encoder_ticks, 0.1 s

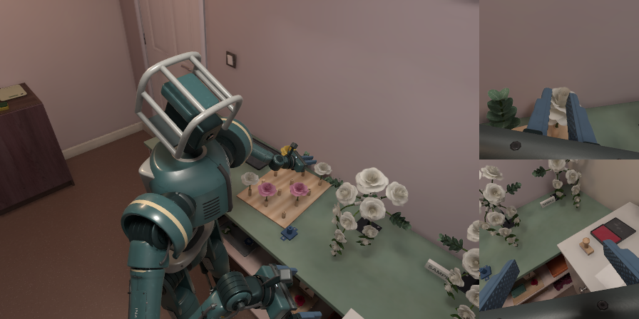R joints 24 48 -4 136 69 -75 6, 439 -176 412, 63 59 -51, 68 -73 0, 110. L joints -53 46 27 105 134 39 -72, 297 660 187, 67 72 -20, 72 -69 -8, 20. Torso joints 484. Base. Camera 451 -627 1147, -31 73 -61, 92 40 2
2326,2592,1998,3590,2835,1197,2116,110,1441,2568,2356,3239,3570,2489,1231,20,484,0,0,2048

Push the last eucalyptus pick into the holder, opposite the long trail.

2325,2592,1998,3590,2834,1197,2116,110,1432,2535,2335,3208,3616,2485,1242,20,484,0,0,2048
